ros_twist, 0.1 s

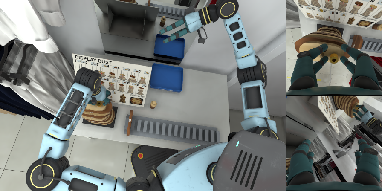R 585 -84 475, 23 74 -64, -52 65 56, 112, tips 19 -66 131, 19 66 131, -19 66 131, -19 -66 131. L 470 272 274, -1 0 -100, -35 -94 0, 31, tips 18 24 131, 19 -23 131, -19 -24 131, -19 25 131. Base. Camera 203 226 1006, 28 -20 -94, -35 -93 9

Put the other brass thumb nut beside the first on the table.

right_twist: {linear: {x: 0.000, y: 0.000, z: 0.000}, angular: {x: 0.00, y: 0.00, z: 0.00}}
right_gripper: {position: 0.112}
right_thumb: {thumb_x: 0.000, thumb_y: 0.000, thumb_z: 0.000}
right_index: {index_x: 0.000, index_y: 0.000, index_z: 0.000}
right_middle: {middle_x: 0.000, middle_y: 0.000, middle_z: 0.000}
right_ring: {ring_x: 0.000, ring_y: 0.000, ring_z: 0.000}
left_twist: {linear: {x: -0.026, y: -0.021, z: 0.002}, angular: {x: 0.00, y: 0.00, z: -1.97}}
left_gripper: {position: 0.032}
left_thumb: {thumb_x: 0.000, thumb_y: 0.000, thumb_z: 0.000}
left_index: {index_x: 0.000, index_y: 0.000, index_z: 0.000}
left_middle: {middle_x: 0.000, middle_y: 0.000, middle_z: 0.000}
left_ring: {ring_x: 0.000, ring_y: 0.000, ring_z: 0.000}
cmd_vel: {linear: {x: 0.000, y: 0.000}, angular: {z: 0.00}}
